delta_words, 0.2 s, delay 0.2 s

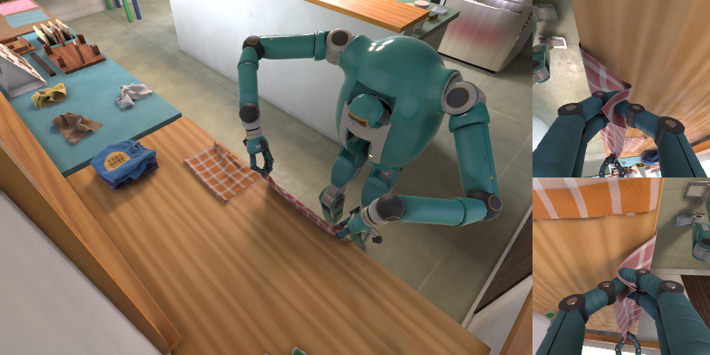R -13 894 829, 21 88 -41, 73 13 66, 0, tips 0 -2 142, 12 6 145, -12 6 145. L 236 894 563, -40 89 23, -70 -13 -71, 0, tips 0 2 141, 12 -5 144, -12 -6 145. Base. Camera 1761, 0 74 67, 100 0 0

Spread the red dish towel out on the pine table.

R right 0t500521487i500482490m500481490 L right 0 open 1t500481487i500517491m500518490 B500500500
